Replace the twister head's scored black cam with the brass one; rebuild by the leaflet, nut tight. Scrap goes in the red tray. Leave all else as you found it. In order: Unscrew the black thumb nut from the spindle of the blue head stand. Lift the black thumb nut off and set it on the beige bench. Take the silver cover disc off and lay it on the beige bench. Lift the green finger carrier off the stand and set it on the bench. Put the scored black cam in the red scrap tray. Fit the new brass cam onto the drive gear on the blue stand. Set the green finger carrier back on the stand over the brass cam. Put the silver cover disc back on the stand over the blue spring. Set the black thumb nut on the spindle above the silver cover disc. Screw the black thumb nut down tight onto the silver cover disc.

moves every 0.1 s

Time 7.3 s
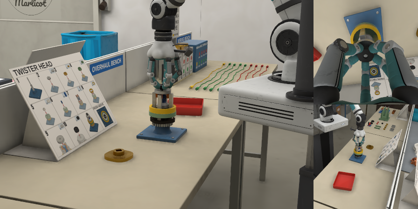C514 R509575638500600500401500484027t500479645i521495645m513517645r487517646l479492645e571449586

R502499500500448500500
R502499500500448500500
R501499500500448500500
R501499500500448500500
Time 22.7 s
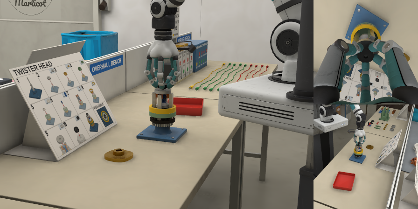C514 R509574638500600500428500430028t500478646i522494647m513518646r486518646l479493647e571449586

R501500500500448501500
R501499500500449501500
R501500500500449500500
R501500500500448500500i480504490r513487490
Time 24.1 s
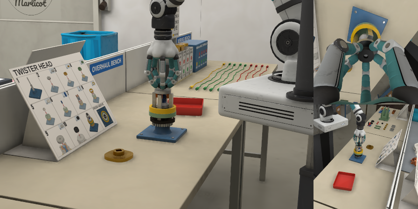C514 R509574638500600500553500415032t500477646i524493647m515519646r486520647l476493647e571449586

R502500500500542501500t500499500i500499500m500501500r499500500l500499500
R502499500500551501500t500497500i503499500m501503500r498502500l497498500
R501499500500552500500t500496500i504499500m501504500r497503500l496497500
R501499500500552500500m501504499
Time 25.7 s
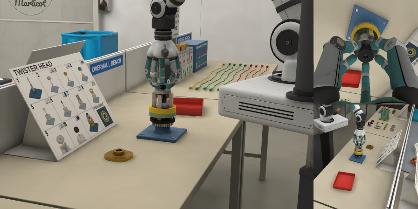C514 R509574638500600500445500583041t500472646i527492647m516523647r483523647l473491647e571449586

R501499500500552500500
R501499500500551500500
R501499500500551501500
R502499500500552501500
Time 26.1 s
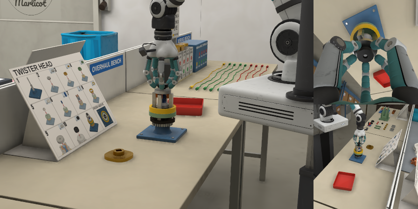C514 R509574638500600500520500598041t500472646i527492647m516523647r483523647l473491647e571449586

R502499500500552500500
R501499500500552500500
R501499500500551501500
R502499500500551501500
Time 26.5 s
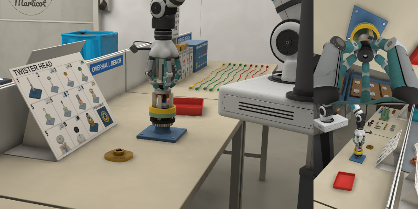C514 R509574638500600500583500555041t500472646i527492647m516523647r483523647l473491647e571449586

R502499500500552500500
R501499500500552500500
R501500500500552500500
R501500500500551500500
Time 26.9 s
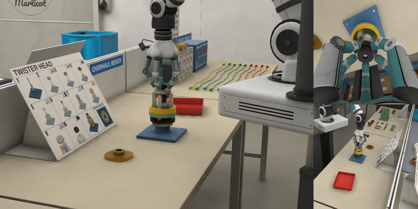C514 R509574638500600500598500480041t500472646i527492647m516523647r483523647l473491647e571449586

R501499500500538500500
R502499500500517501500
hold
R502499500500500500500
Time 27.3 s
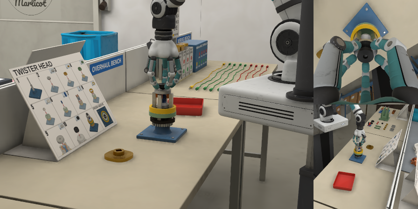C514 R509574638500600500590500456041t500472646i527492647m516523647r483523647l473491647e571449586

hold
Ri498500499m500499500l502501499
R501499499t500504500i495501499m498496500r502497500l505502499
R501499499500499500500t500505500i494501500m497496500r503496500l506502500
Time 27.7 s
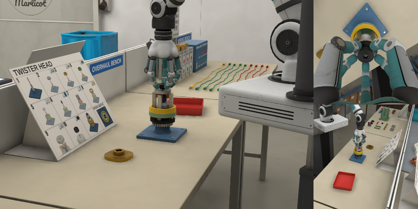C514 R509574638500600500590500456037t500474647i525492646m516521647r484522647l475492646e571449586

Rt500505500m497496500r503496500
R501498500500499500500t500505500i495502500m496496500r503496500l502501500
R501499500500486500500t500505500i500500499m499499499r503496500l500500499
R501499500500465500500t500503498i494502497m497495497r503496497l507502497
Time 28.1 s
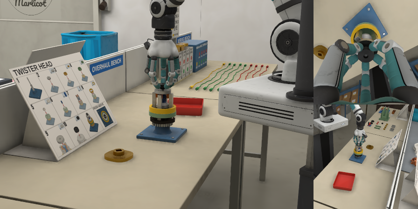C514 R509574638500600500596500472031t500478647i523493647m514520647r486519648l476492647e571449586

R501499500500452500500t500507496i487503494m493489494r508491494l514505494
R501499500500449500500t500511493i480505490m489484490r512486490l519507490
R501499500500448500500t500512494m489484490r512485490l519507490
R501499500500448501500l519506490
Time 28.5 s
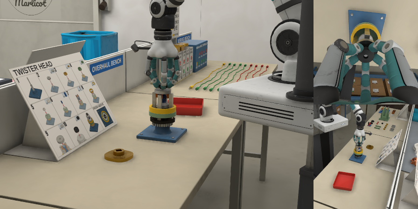C514 R509574638500600500588500547029t500479646i522494646m513518646r486518646l478493647e571449586

R501498500500448501500
R501498500500448500500
R501499500500448500500r512486490
R501499501500449500500
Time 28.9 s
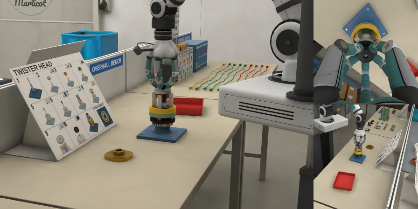C514 R509574638500600500538500593028t500479646i522494646m513518646r486518646l478493647e571449586

R501498501500449500500
R501499500500448500500
R501499500500448500500
R501499500500448500500
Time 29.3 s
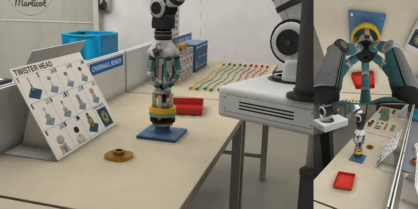C514 R509574638500600500462500592028t500478646i522494646m513518646r486518646l478493647e571449586

R501499500500448500500i481503490r513487491
R501499500500448500500
R501499500500448500500
R501499500500448500500
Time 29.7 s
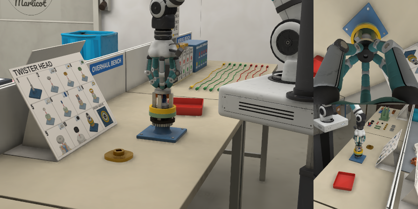C514 R509574638500600500404500528028t500478646i522493646m513518646r487518646l478493647e571449586

R501499500500449500500
R501499500500449501500
R501499500500448501500
R501499500500448500500
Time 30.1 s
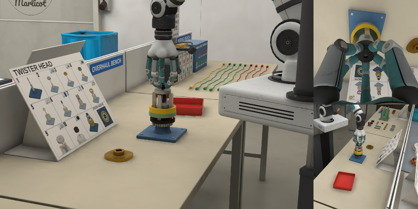C514 R509574638500600500412500452028t500478646i522493647m514518646r487518646l478493647e571449586

R501499500500448500500
R501499500500448500500
R501499500500448500500
R501499500500448500500
